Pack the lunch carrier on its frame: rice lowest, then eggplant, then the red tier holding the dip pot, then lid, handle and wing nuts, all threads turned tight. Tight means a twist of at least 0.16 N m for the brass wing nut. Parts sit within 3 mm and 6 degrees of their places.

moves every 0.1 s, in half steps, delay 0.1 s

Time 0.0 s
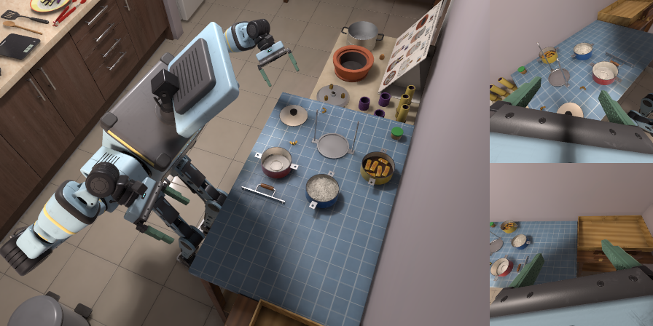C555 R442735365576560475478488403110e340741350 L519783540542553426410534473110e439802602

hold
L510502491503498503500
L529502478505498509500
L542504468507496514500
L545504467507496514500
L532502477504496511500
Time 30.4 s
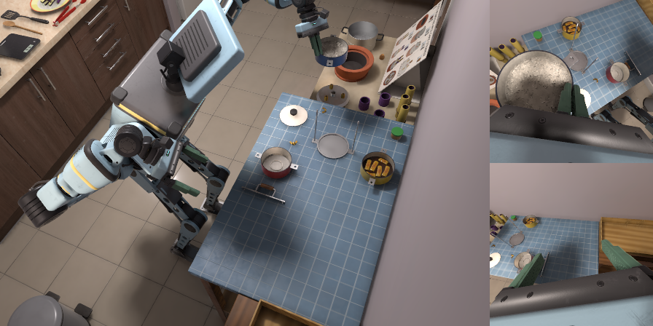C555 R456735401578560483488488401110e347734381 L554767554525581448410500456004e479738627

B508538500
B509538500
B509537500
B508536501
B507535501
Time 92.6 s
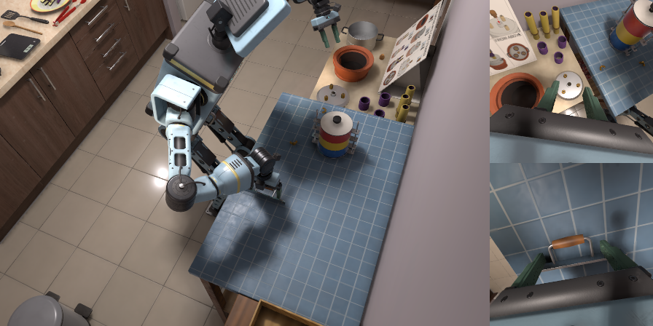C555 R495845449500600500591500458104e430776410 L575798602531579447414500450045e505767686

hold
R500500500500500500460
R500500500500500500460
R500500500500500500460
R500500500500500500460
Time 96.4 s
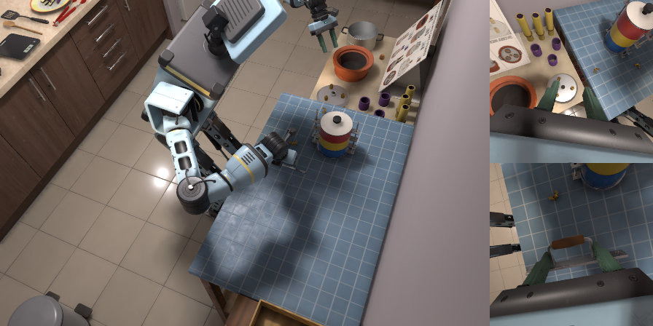C555 R514819465516592535591500458077e441771403 L571798593531579447414500450045e501767677

B500466500
L498498499 B501465500
B501465500
B501466500
B501468500
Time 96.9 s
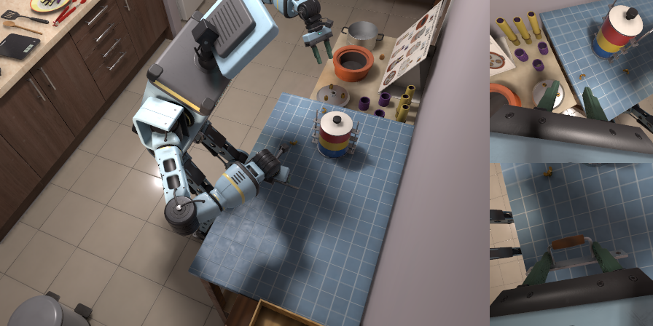C555 R507819448516592535591500458077e434771386 L563798576531579447414500450045e494767660

B501470500
B500474500
B500478500
B500482500
B500488500
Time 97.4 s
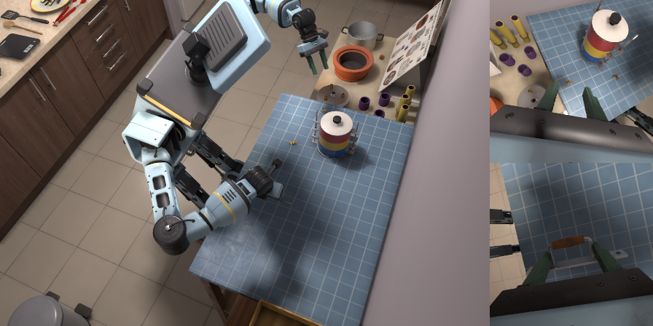C555 R500819433516592535591500458077e428771371 L557798561531579447414500450045e488767645

B500494500
hold
hold
hold
hold
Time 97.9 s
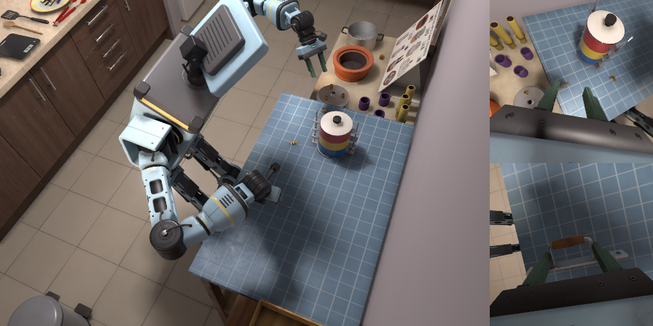C555 R499819430516592535591500458077e426771368 L556798558531579447414500450045e486767642

hold
R510494511505500498500
R524488526511500496500
R542478549519500491500
R560468568528500486500
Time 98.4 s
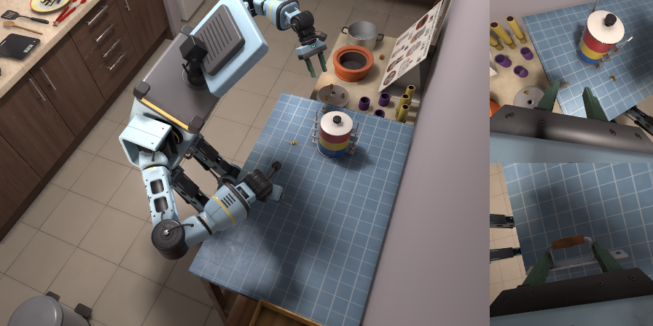C555 R502818433518591539591500458077e428772369 L556798558531579447414500450045e486767642

R575460583535500485500
R581456590538500484500e560518526
R583454591538502482500
R583452591538502482500
R583452591538500482500
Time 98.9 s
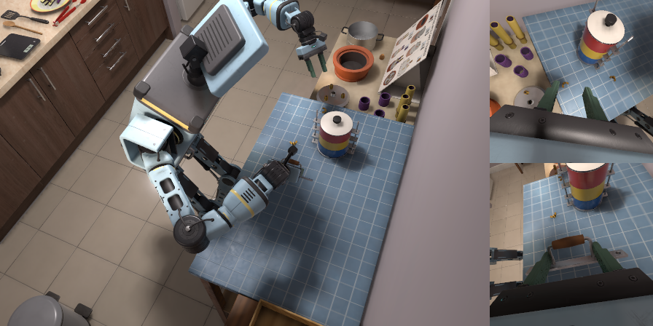C555 R520808452528574562591501458077e443777375 L556798558531579447414500450045e486767642

R583452591538500482500
R581452590538502482500
R582450588541502481500
R582452588541502481500e559546574
R580458585538502482500e558548587
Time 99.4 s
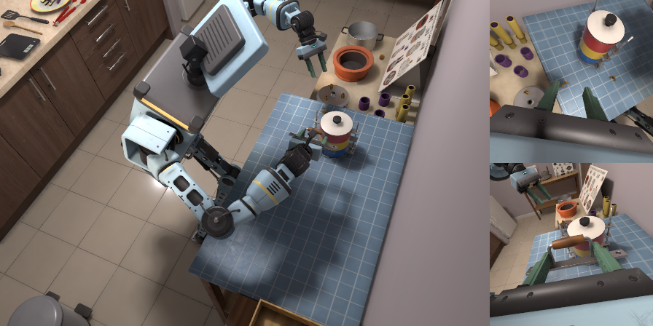C555 R545793479539537584591501458077e461789390 L556798558531579447414500450045e486767642

R579466585536502483500
R573478578533502484500
R557494560527502488500
R537508540519502491500
R519514521
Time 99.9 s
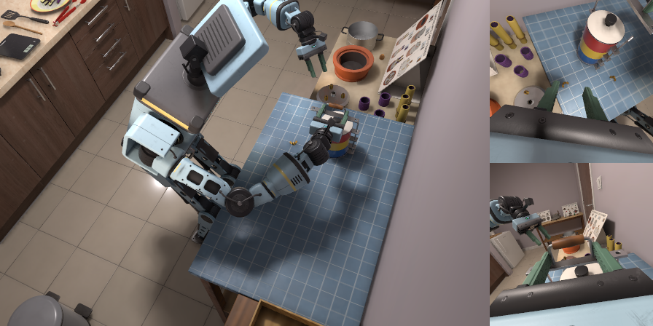C555 R565786500542503591591502458077e475802416 L556798558531579447414500450045e486767642

R506512507503500499500
hold
R500502500
hold
hold
R500502500501500498500
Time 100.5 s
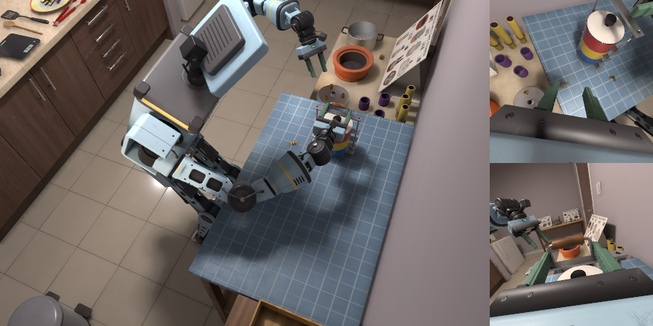C555 R567789503542498591591502458077e475805422 L556798558531579447414500450045e486767642

hold
R501504498501500498500
R501506498502500496500
R499506497
R498504499
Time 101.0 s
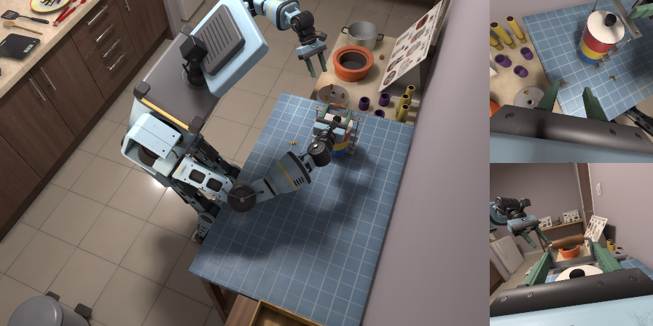C555 R568790502542497591591500458077e475807423 L556798558531579447414500450045e486767642

R500502500
R500504500
R500508500
R500512500
R500514500
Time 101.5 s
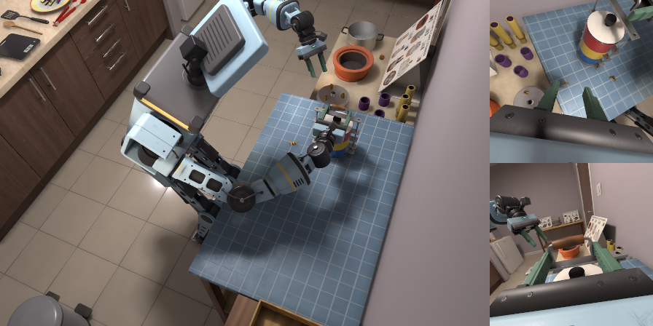C555 R568791502542497591591500458077e474808423 L556798558531579447414500450045e486767642

R500514500
R500516500
R500514500
R500510500
R500506500
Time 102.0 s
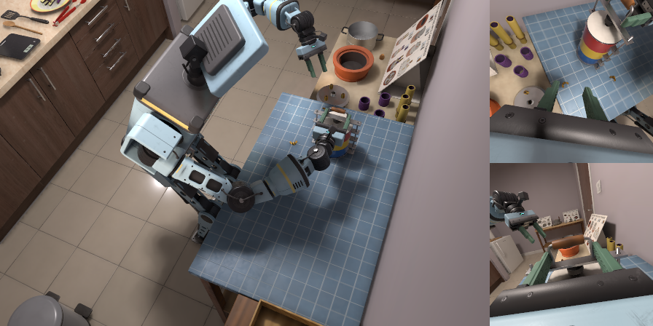C555 R568795502542497591591500458077e474810424 L556798558531579447414500450045e486767642

hold
hold
R500502500500500500515 L494508489498502499510
L484518476496506498500
R500502500 L472534455492512499500
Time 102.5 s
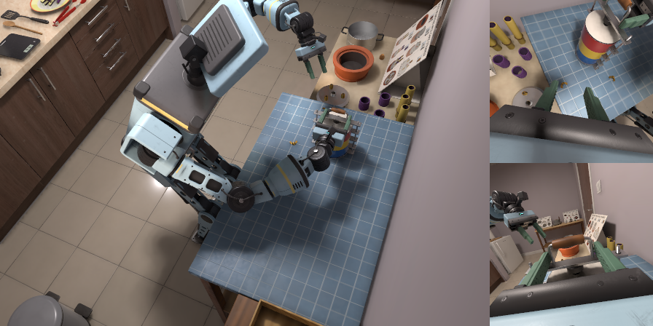C555 R568796502542496591591500458089e473810425 L555799556531578446413500451055e486767642

L459550434486518496500
R496498494 L449558421485522495500
R492494483 L444564414485524495500
R484490467498500504500 L443566412483524495500
R472488450495498507500 L443564412483522495500
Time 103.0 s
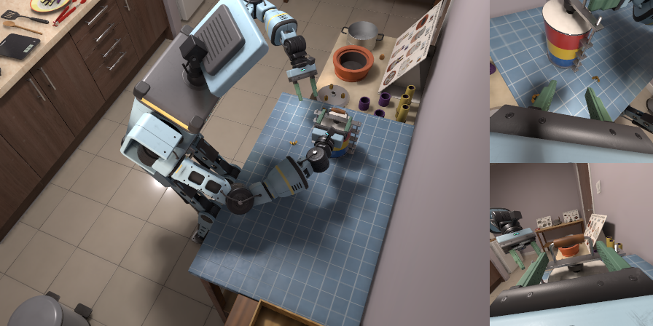C555 R566795500542497591591500458092e473810423 L542814537522570432405498468055e490767641

R453492433485496513500 L444564414483522495500
R439498419478496521500 L447564418485522495500
R433506408472500529500 L455560428487518494500
R429514403468504534500 L468554444491514496500e550532461
R429516399465512535500 L480540465494508499500e535520470
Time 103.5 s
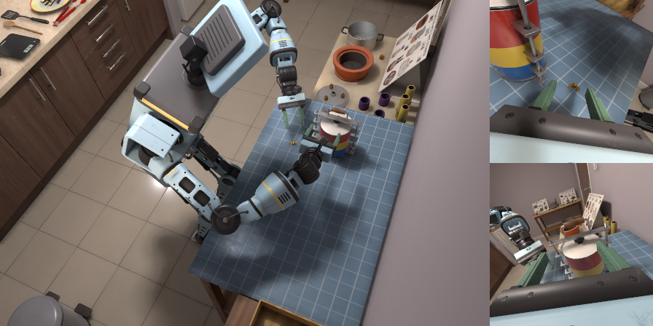C555 R551795479540522589590510457092e463801399 L528832515510558419401500487055e506775632

R432518396466520533500 L491524481
R435518395465528530500 L497512492500502500500
R438516397466534529500
R441510396467540525500
R444506399471542522500e426434459
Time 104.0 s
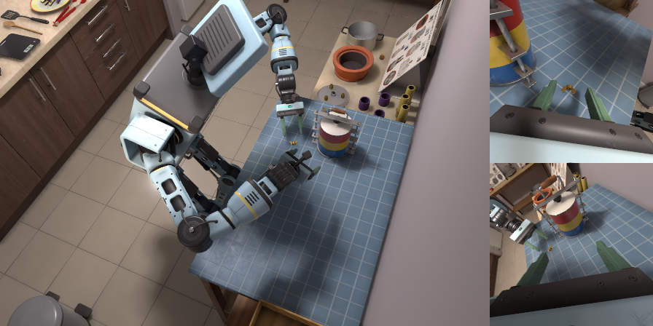C555 R532799451548559565571517431092e444780376 L526836511508557418400500491055e511778627

R446500400472546518500
R447494402475548513500
R450490410477548507500
R452490420481546505500
R464490443486534503500
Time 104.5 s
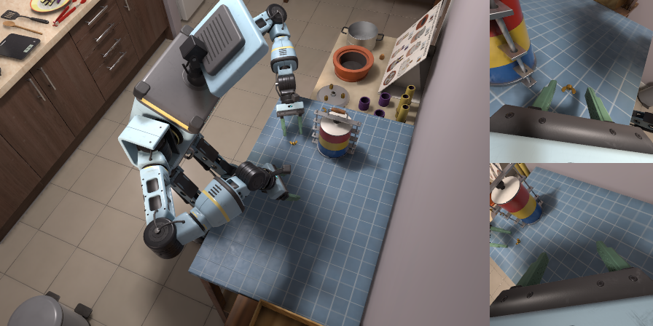C555 R517798425560577524532505405092e424767368 L526836511508557418400500490055e511778627

R478492464490522502500
R490496483
hold
R500500500500500500500
hold
hold
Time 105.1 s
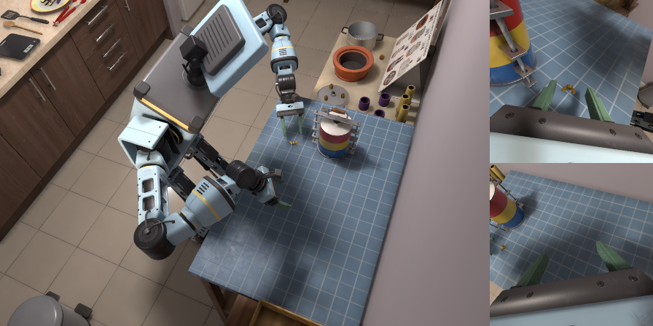C555 R513797418561578511518499402092e418765367 L527836511508557418400500490055e511778627

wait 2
L501504498
L502510495500498500500
L502518490
L503524488
L503524488
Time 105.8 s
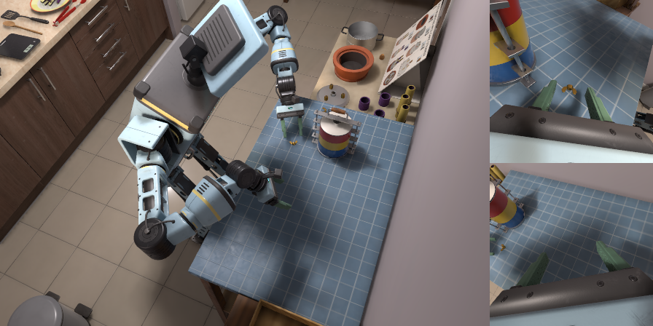C555 R513797418561578511518499402092e418765367 L527838510508557418401500490055e512780626

L501524487
L502518490501498498500
L501512494
hold
hold
